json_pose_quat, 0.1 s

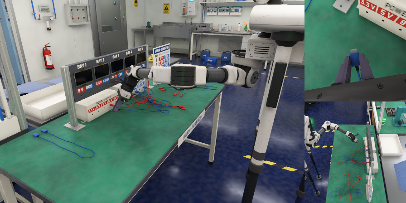R 838 208 84, 39 32 -86, 65 -76 2, 19. Base. Camera 165 1074 587, 42 -82 -39, -89 -46 -1
{"arm": {"position": [0.838, 0.208, 0.084], "rotation": [0.083, -0.904, -0.340, -0.248], "gripper": 0.019}, "base": [0.000, 0.000, 0.000]}

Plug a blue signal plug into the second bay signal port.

{"arm": {"position": [0.852, 0.181, 0.110], "rotation": [0.060, -0.931, -0.255, -0.254], "gripper": 0.010}}
